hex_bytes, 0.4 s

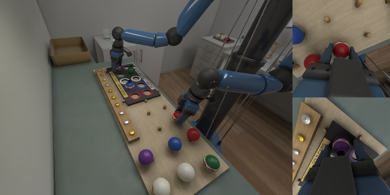R -174 466 829, -13 99 4, 29 0 96, 75. L 179 458 396, -24 97 3, 12 0 99, 53. Base. Camera 511, 4 66 75, 100 -7 0

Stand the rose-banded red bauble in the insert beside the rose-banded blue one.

8177CB58891E77A8793338707FA6427328A67DB7F7800800800
